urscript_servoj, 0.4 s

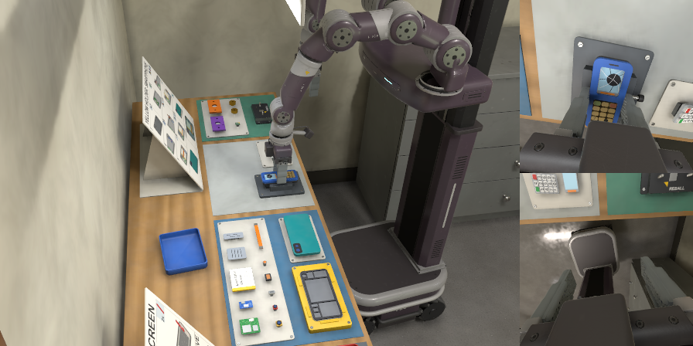R joints -8 19 25 128 0 7 8, 315 -152 192, 0 0 -100, 0 -100 0, 94. L joints -12 61 22 73 0 24 4, 495 99 44, 0 0 -100, -14 -99 0, 46. Torso joints 820. Base. Camera 954 1364 1070, -24 -76 -61, -96 29 1
servoj([-0.1457, 0.3342, 0.4405, 2.2394, -0.0004, 0.1279, 0.1459]) # right
rq_move(0) # right
servoj([-0.2055, 1.0713, 0.3780, 1.2775, -0.0060, 0.4108, 0.0748]) # left
rq_move(130) # left
set_torso([0.820])
set_base([0.000, 0.000, 0.0000])

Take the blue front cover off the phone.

servoj([-0.1461, 0.3308, 0.4422, 2.2441, -0.0009, 0.1236, 0.1469]) # right
servoj([-0.2061, 1.0450, 0.3793, 1.2962, -0.0070, 0.4171, 0.0763]) # left
rq_move(157) # left
